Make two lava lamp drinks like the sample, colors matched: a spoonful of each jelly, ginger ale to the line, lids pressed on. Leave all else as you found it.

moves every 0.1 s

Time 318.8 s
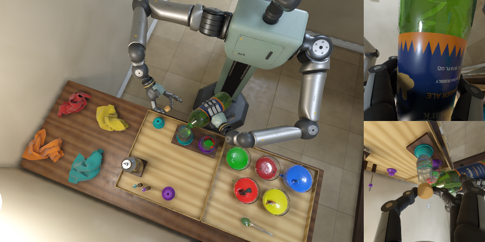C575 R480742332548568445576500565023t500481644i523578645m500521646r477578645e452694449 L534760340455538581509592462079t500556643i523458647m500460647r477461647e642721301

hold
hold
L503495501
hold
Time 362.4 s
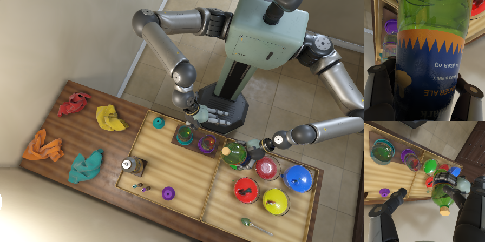C575 R524707301540590481592462513077t500452645i523601631m500547646r477602629e467652386 L563740270439576479518488402078t500553643i523455648m500457647r477458647e680691302

R470542532494503521500t500487500m500512500e493502513 L492506455493482509500e495515498
R471542532494504521500t500487500m500512500e488508518 L493506456494482508500e492515497
R474537529494504518500t500487500m500512500e489510515 L493506456494483508500e488516496
R480527522496503513500t500489500m500511500e494506509 L492506456494483509500e486517496
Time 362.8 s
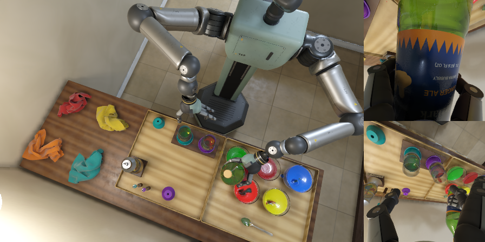C575 R510726314508595471599494510110t500436645i523601631m500564647r477602629e461655395 L559746247437563454548485413078t500553643i523455648m500457647r477458647e678699301

R488516514498501508500t500488500m500511500e499498504 L491505456494483509500e483516495
R495507508499500504500t500492501m500508500 L491506455494483509500e477516494
Rt500493500 L491505456494483509500e474516494
R501499502 L491505457494483509500e472518495
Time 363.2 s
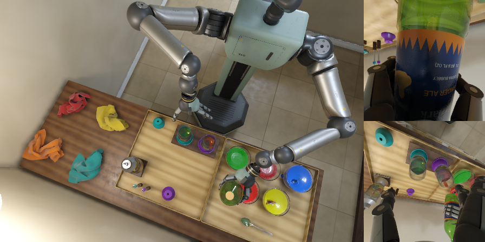C575 R508729317503595469600500509126t500425645i523601631m500574646r477602629e460655398 L554751226443549434570488430078t500553643i523455648m500457647r477458647e670707300

L490504457494483509500e466517495
L490504456494483509500e460517495
L489503457494483509500e455517497
L490505459494484509500e451515499
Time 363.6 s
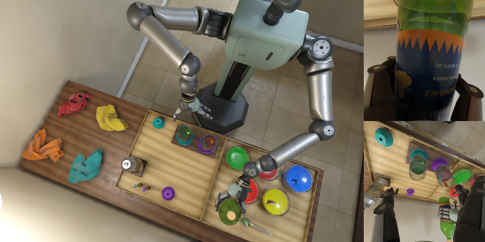C575 R508730317503595470600500509126t500424645i523601631m500574646r477602629e460655397 L550757205456536418587495451078t500553643i523456648m500457647r477458647e655716299

L491507466495486508500e449513501
L494512479497491505500e458513503
L496516492498496503500e470511504
L499516499499498501500
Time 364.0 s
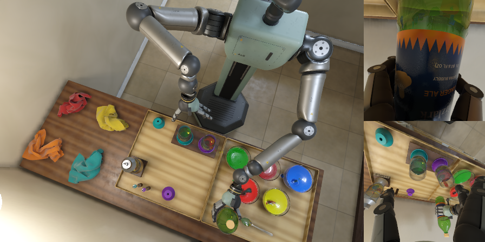C575 R507730316503595470600499509126t500424645i523601631m500574646r477602629e460655397 L548766196464529411593499462078t500553643i523456648m500457647r477458647e639722301

L500512502
L500509503
L500505503
L500501503
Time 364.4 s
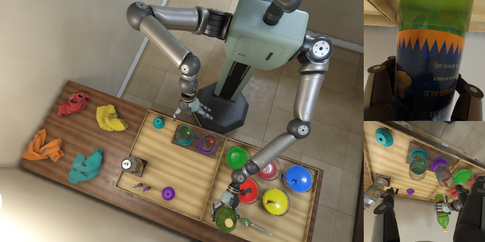C575 R508730317503595470600499510126t500424645i523601631m500574646r477602629e460655398 L548771195464529411593499462078t500553643i523456648m500457647r477459647e635725303

L500498503
L501499504
hold
hold
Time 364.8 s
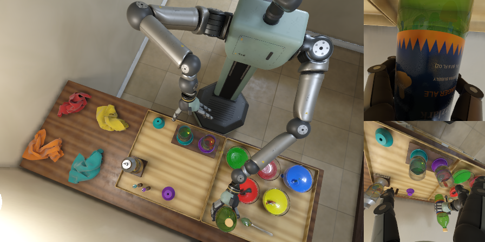C575 R508730317503595469600499510126t500424645i523601630m500574646r477602629e460655397 L548771196464528411593499462078t500553643i523456648m500457647r477459647e635725303

hold
hold
R501499501
R501499500
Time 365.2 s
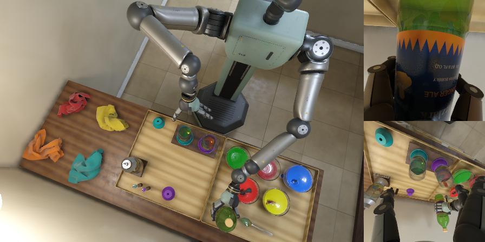C575 R508730317503595469600499510126t500424645i523601630m500574646r477602629e460655397 L548771196464529411593499462078t500553643i523456648m500457647r477459647e635725303

hold
R501499501
L500498502
hold
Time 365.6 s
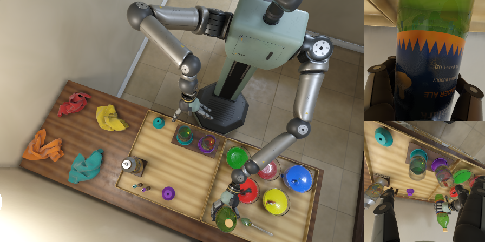C575 R508730316503595470600499510126t500424645i523601630m500574646r477602629e460655397 L548772196464529411593499462078t500553643i523456648m500457647r477459647e635725303

L500501502501500501500t500472498i500519497m500519497r500519497
Lt500495500i500503500m500503500r500503500
Lt500501500i500499500m500499500r500499500
hold
